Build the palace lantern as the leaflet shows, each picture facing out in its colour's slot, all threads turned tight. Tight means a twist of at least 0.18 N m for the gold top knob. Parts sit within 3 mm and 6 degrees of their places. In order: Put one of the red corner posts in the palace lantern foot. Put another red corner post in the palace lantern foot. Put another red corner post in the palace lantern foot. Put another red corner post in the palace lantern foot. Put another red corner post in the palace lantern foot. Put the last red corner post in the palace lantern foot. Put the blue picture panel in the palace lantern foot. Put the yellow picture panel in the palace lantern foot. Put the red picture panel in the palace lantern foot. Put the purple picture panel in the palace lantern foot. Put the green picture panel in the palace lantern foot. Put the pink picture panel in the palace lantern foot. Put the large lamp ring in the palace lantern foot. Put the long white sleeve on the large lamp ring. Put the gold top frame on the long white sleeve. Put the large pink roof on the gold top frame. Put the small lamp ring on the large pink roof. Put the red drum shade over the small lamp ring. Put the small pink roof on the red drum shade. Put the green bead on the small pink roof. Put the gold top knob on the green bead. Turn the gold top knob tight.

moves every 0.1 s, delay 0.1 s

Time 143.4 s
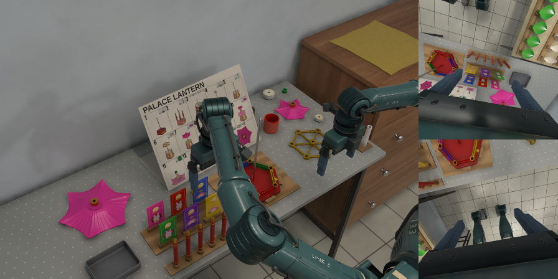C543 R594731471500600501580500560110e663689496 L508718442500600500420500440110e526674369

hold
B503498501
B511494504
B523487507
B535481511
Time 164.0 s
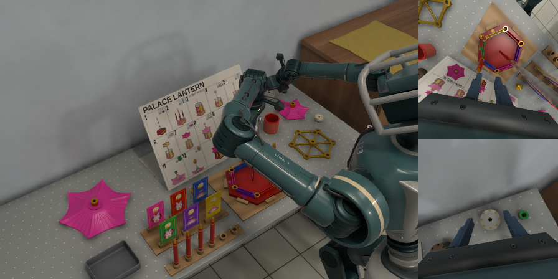C543 R568787633471581551587500549066e645724567 L537754522500600500451500413028e519689451

L474496441500494499500e479495440
L476497437500494500500
L479498435499494500500
L481499435499493500500
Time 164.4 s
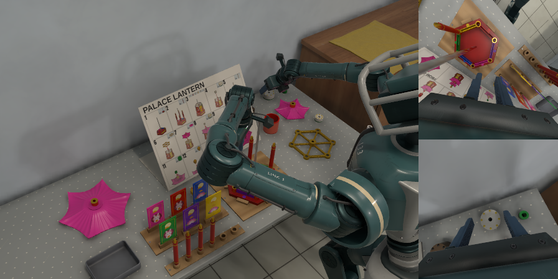C543 R568787633471581551587500549066e645724567 L526752497500600501458501409028e511687427

L481501435499493500500e498510433
L481502435499493500500e504513432
L481503435499494499500
L479506439499495500500
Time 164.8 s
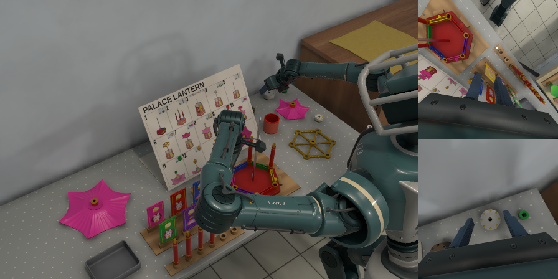C543 R568787633471581551587500549066e645724567 L518752470500600501467501406028e509691398

L479509445499496500500
L482512457499497500500
L486513470499498500500
L492514484
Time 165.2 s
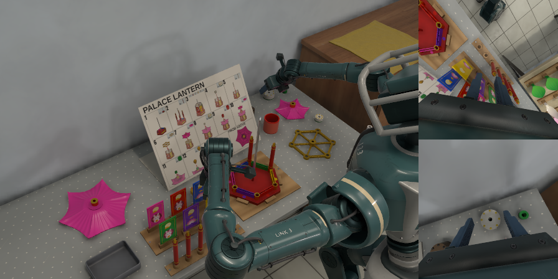C543 R568787633471581552587500549066e645724567 L510756449500600501472501404028e515702375

L497513494499499500500
L499509499
L499506500
hold
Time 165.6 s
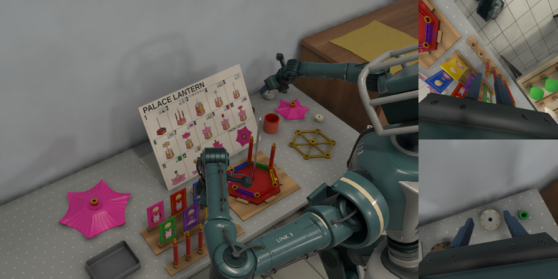C543 R568787633471581552587500549066e645724567 L509760446500600500473500404028e517706372

hold
hold
L500507501
L500514501
L500523500
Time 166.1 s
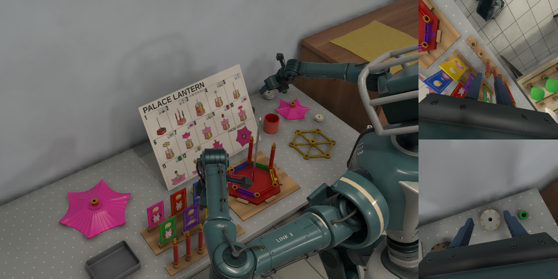C543 R568787633471581552587500549066e645724567 L509761447500600500473500404028e517706372

L500528500
L500526500
L499519500e499500501
L499510500e500497499
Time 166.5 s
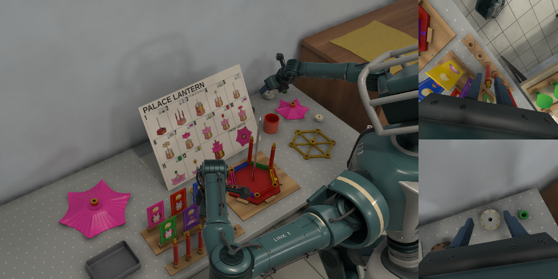C543 R568787633471581552587500549066e645724567 L509772447501600499473500404028e516708372

hold
hold
L501500500500500500471
hold
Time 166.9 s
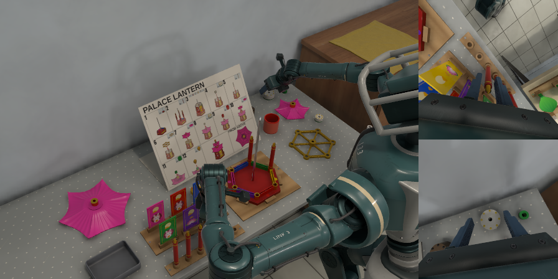C543 R567787633471581551587500549066e645724567 L508774447500600500473500404028e516707373

L500500500
hold
hold
hold
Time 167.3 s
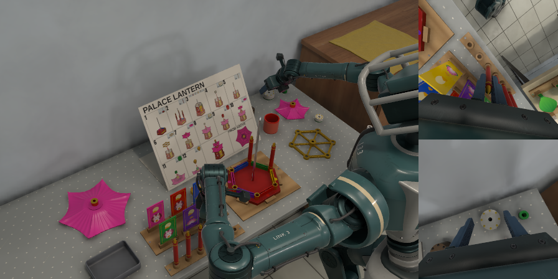C543 R568787633471581552587500549066e645724567 L508774447500600500473500404012e516707373

L500493500
L501485501
L505476505
L511472511
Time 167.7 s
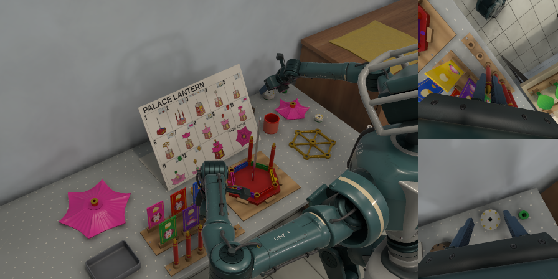C543 R568787633471581552587500549066e645724567 L509770447500600500473500404012e516707372

L522475525
L533480537500500500500
L541487545e484473550
L545492549e487471560
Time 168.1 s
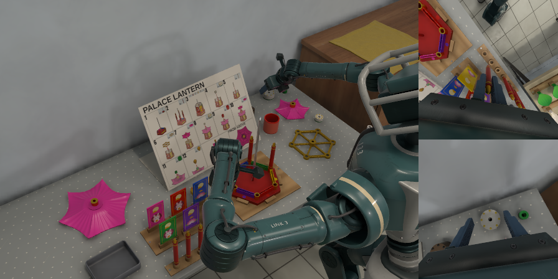C543 R568787633471581552587500549066e645724567 L519761459500600500473500404012e512700381

L547496550e491474565
L547497550e497478568
L547498550e503482569
L546498549e509486568
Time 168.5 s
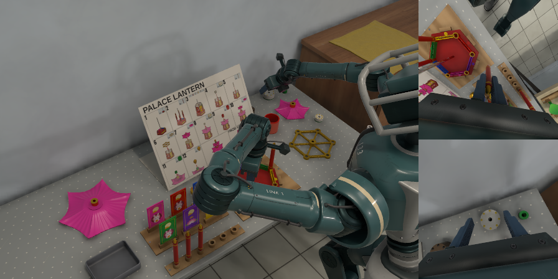C543 R568787633471581552587500549066e645724567 L539759479500600499473499404012e508689408

L545500546e514490564
L542502543
L533506534
L522509523
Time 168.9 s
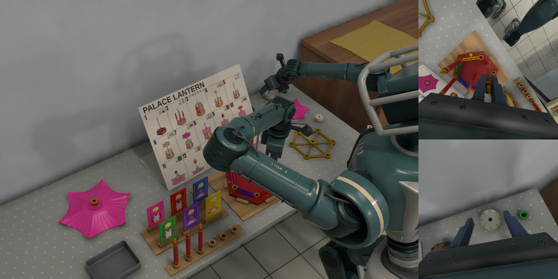C543 R568787633471581552587500549066e645724567 L558759497500600499473500404012e514685436

L511511512
L503511504
L499509501
L499506500
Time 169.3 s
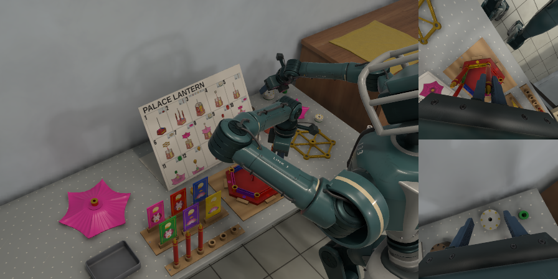C543 R568787633471581552587500549066e645724567 L562764502501600500473500404012e517687445

L500504500
hold
hold
hold
L500504500
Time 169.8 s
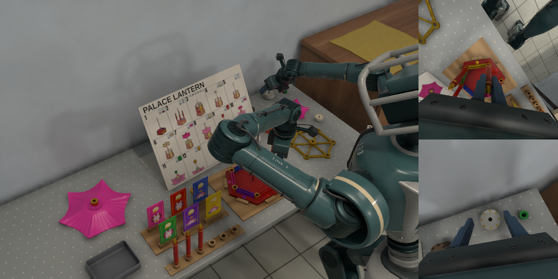C543 R568787633471581552587500549066e645724567 L562765502501600500473500404012e517688445

L499508499
L499511499
L499512500
L500511500
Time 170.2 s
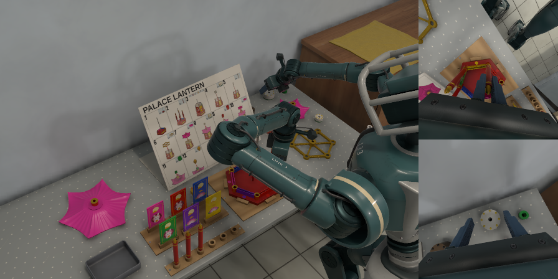C543 R568787633471581552587500549066e645724567 L562768502501600500473501404012e516689445

L500510500
L500506500
hold
hold
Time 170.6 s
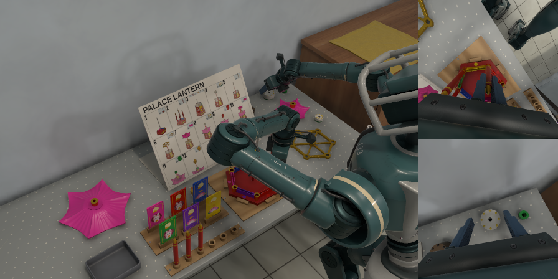C543 R568787633471581552587500549066e645724567 L562772502501600500473500404012e516691446

L500500500500500500513
hold
hold
hold
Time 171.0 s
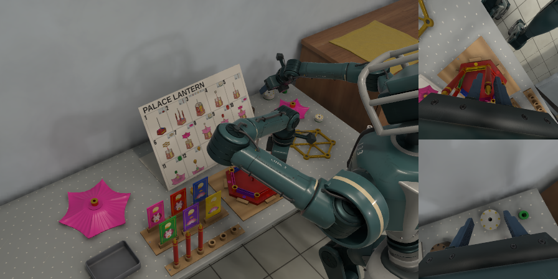C543 R568787633471581552587500549066e645724567 L562772502501600500473500404025e516691446

hold
hold
hold
hold
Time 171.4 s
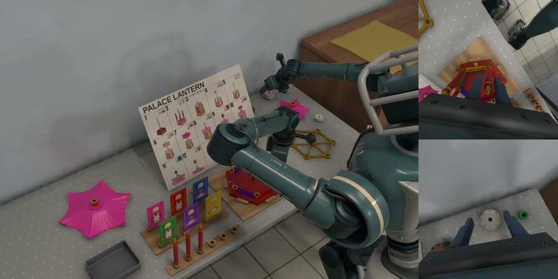C543 R568787633471581552587500549066e645724567 L562772502501600500473500404025e516691446

L500493500
L500485500e502489497
L500476500
L500470500500500500503
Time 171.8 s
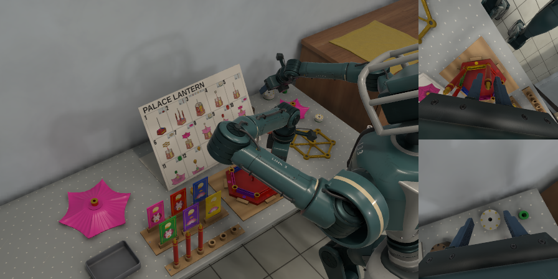C543 R568787633471581552587500549066e645724567 L561767502501600500473500404025e516689446

L497468496
L491470490500499500500
L480477478500498500500
L468484467500497500500e487496452
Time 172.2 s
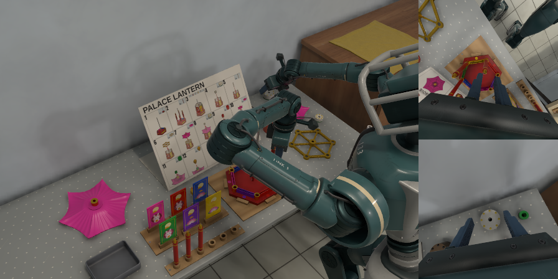C543 R568787633471581551587500549066e645724567 L559755499501600500474501403027e516683440

L459492458500495500500e486502441
L455497455500494500500e487510435
L453501453499494500500e491516434
L452503453499494500500e497519435
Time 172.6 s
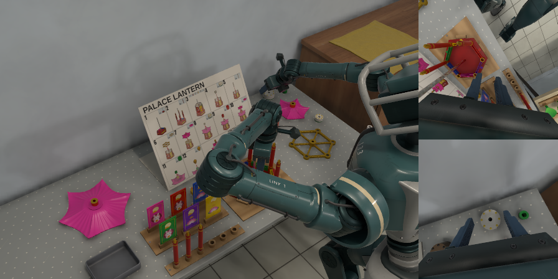C543 R567787633471581552587500549066e645724567 L542752481501600501481501402028e510684417

L453504453499493501500e502522437
L453505453499493501500e507525440
L452505453499493500500e511528444
L452505453499494500500e515526449
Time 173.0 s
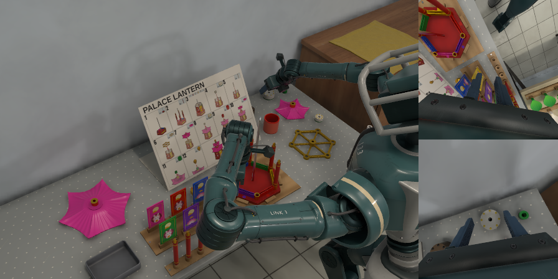C543 R568787633471581552587500549066e645724567 L522753462500600501490501400028e511694390

L455506456499495501500
L459506461499496501500
L468508470499497501500
L478509480499498501500
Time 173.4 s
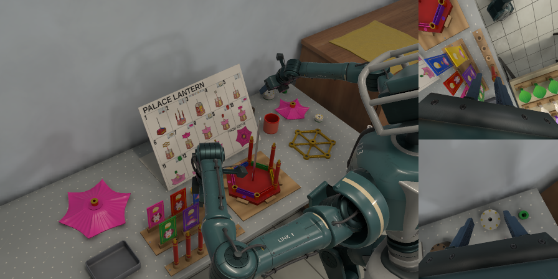C543 R568787633471581552587500549066e645724567 L504755445500600501497501400028e517704371

L488510489
L495511496
L499509500
L500506500500500500500
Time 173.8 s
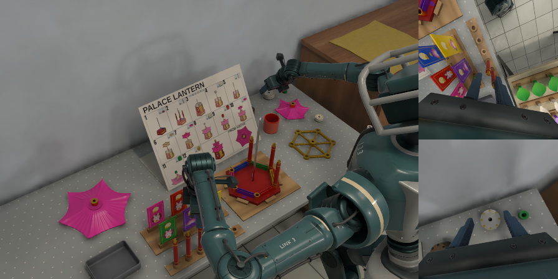C543 R568787633471581552587500549066e645724567 L499760441500600500499500400028e519708368

hold
L500501500
hold
hold
L500506500
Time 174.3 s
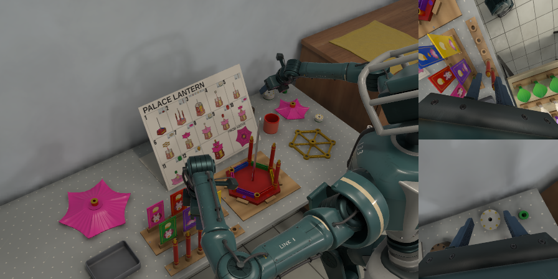C543 R568787633471581552587500549066e645724567 L500761441500600500499500400028e519708368

L500514500
L500524500
L501529500500499499500
L501526500
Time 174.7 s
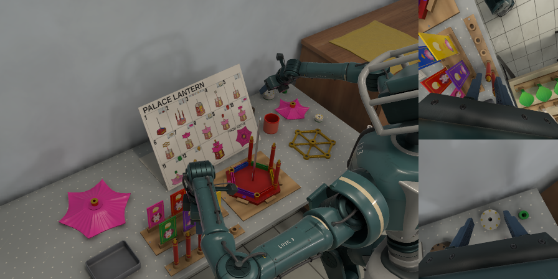C543 R568787633471581552587500549066e645724567 L500768441500600500499500400028e519709368

L500518500500500500500
L500510500
hold
hold
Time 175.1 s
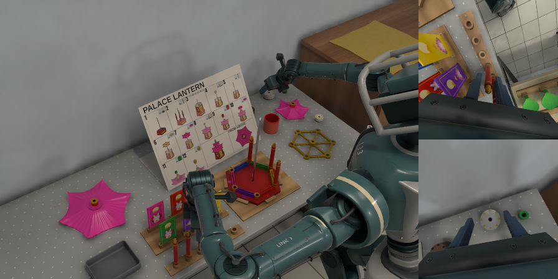C543 R568787633471581552587500549066e645724567 L500775441500600500499500400028e518710368

L500499500500500500471
hold
hold
hold
hold
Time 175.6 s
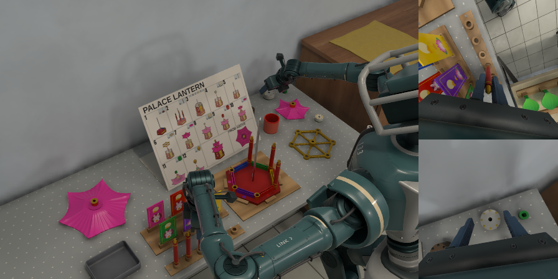C543 R568787633471581552587500549066e645724567 L500774441500600500499500400014e519710368

hold
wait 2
L500493500
L500484501
L503474505
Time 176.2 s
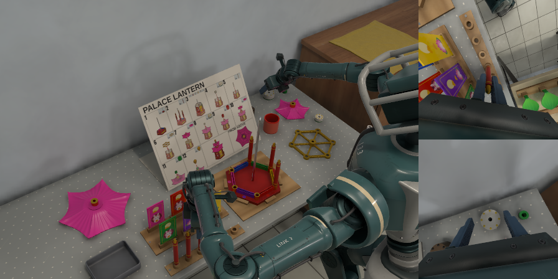C543 R568787633471581552587500549066e645724567 L500774441500600500499500400013e519710368

L509467512
L519465527e489478521
L527468541e484470533
L531474550
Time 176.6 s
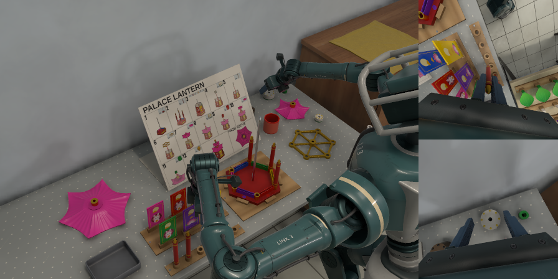C543 R568787633471581552587500549066e645724567 L504761446500600500499500400013e516705372

L532480555
L531485558
L529489560
L526492562e497478564
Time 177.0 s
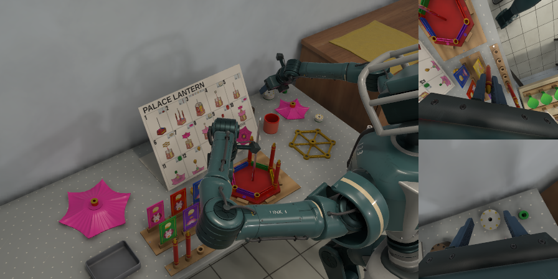C543 R568787633471581552587500549066e645724567 L517752468500600499499499400013e510693394

L522495564e503481566
L516498566
L509504566
L501513561
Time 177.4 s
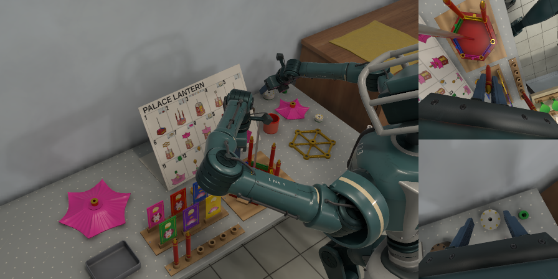C543 R568787633471581552587500549066e645724567 L527749495501600499499499400013e511685422

L495521553
L493527537
L494529520501500501500e504512519
L496524507e501508508
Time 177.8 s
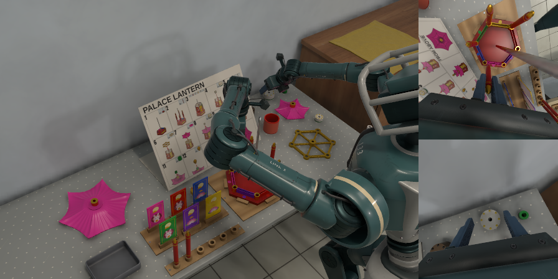C543 R568787633471581552587500549066e645724567 L527757516501600499499499400013e515690443

L497516502
L498510500
L499506500
hold
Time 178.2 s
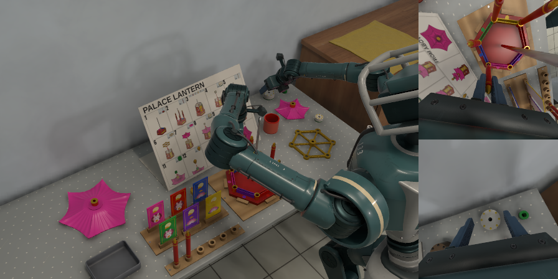C543 R567787633471581552587500549066e645724567 L526764518500600500499500400013e515693445

L500501500
hold
hold
L500504499
L500508499
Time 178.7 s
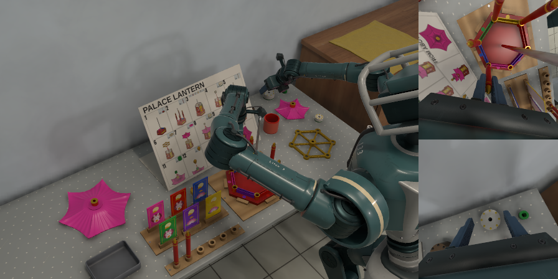C543 R568787633471581552587500549066e645724567 L526765518500600500499500400013e515693445

L500511499
L500512500
L500511500
L500510500
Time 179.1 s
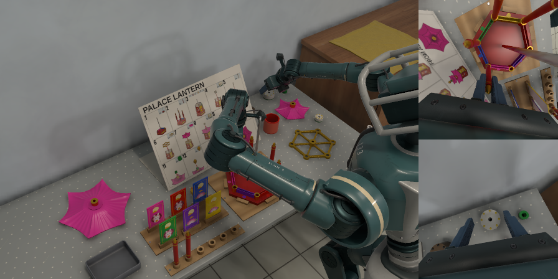C543 R568787633471581552587500549066e645724567 L526769518500600500499500400013e514695445

L500506500
hold
hold
L500501500500500500513
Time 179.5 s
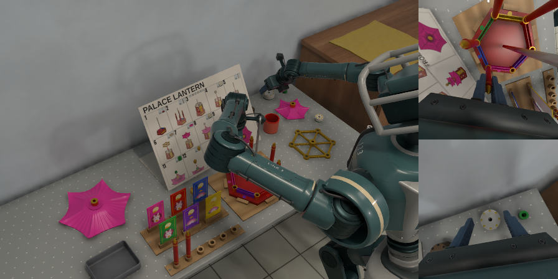C543 R568787633471581552587500549066e645724567 L526772518500600500499500400013e514697446

hold
hold
hold
hold
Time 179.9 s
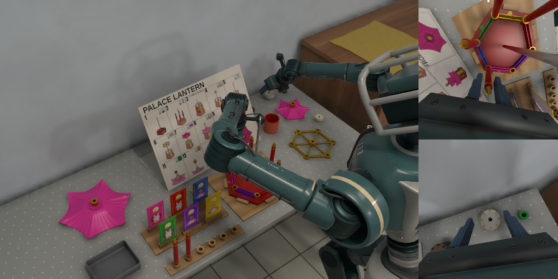C543 R568787633471581552587500549066e645724567 L526772518500600500499500400026e514697446

hold
hold
L500492500
L500484500501500500500
